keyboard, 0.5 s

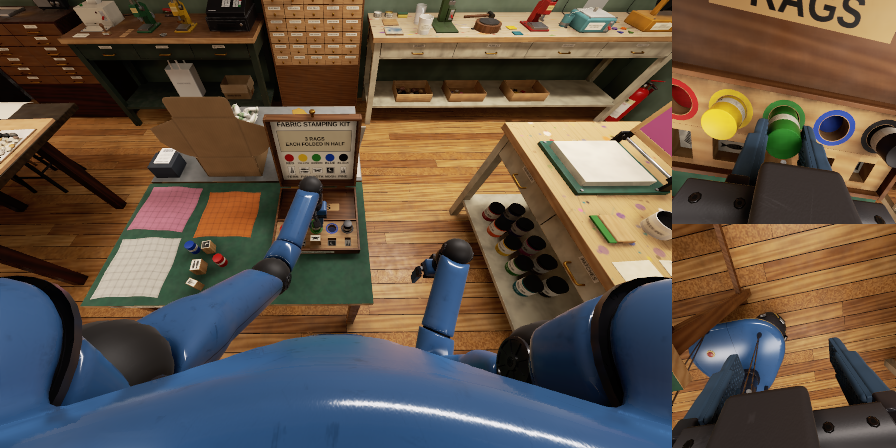R 331 785 261, 0 100 0, 100 0 0, 94. L -83 785 493, 0 100 0, 100 0 2, 35. Base. Head 0 58. Camera 1657, 0 85 53, 100 0 0

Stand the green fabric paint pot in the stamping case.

L> f13 x6
